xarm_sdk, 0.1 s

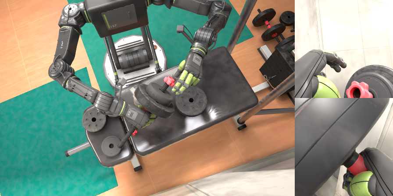R 650 41 308, -1 59 -81, 81 47 34, 0, tips 12 59 113, 21 40 68, 5 38 68, -9 32 66, -18 30 64. L 604 138 455, 43 -75 -50, -69 7 -72, 77, tips 15 0 124, 24 -92 125, 6 -92 125, -10 -40 66, -21 -39 59. Base. Camera 901 38 1268, -33 -1 -95, 26 96 -10
right.set_servo_cartesian([649.6, 41.0, 307.6, 157.1, -29.0, 131.7])
right.set_gripper_position(0)
right.move_thumb(11.8, 59.3, 112.9)
right.move_index(20.9, 39.7, 68.4)
right.move_middle(5.3, 38.0, 68.0)
right.move_ring(-8.8, 32.1, 66.0)
right.move_little(-18.5, 30.5, 64.3)
left.set_servo_cartesian([603.6, 138.4, 454.9, -124.7, -29.3, -131.3])
left.set_gripper_position(681)
left.move_thumb(14.9, 0.1, 124.3)
left.move_index(23.7, -92.0, 125.2)
left.move_middle(6.0, -91.7, 125.3)
left.move_ring(-10.2, -39.9, 65.9)
left.move_little(-21.4, -39.3, 59.3)
base.move(0.0, 0.0, 0.0)

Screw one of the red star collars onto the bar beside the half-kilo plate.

right.set_servo_cartesian([648.5, 40.0, 315.0, 157.3, -29.7, 131.7])
right.move_thumb(11.6, 87.1, 91.8)
right.move_index(22.1, 40.4, 60.0)
right.move_middle(6.5, 39.5, 59.6)
right.move_ring(-9.3, 33.3, 62.1)
right.move_little(-15.1, 31.7, 57.5)
left.set_servo_cartesian([624.8, 139.6, 473.4, -124.4, -29.2, -131.3])
left.set_gripper_position(666)
left.move_thumb(14.8, -1.7, 124.4)
left.move_index(24.4, -92.1, 125.7)
left.move_middle(6.1, -92.1, 125.2)
left.move_ring(-10.3, -40.3, 65.8)
left.move_little(-21.1, -39.4, 59.3)
base.move(-0.2, 0.1, 0.0)
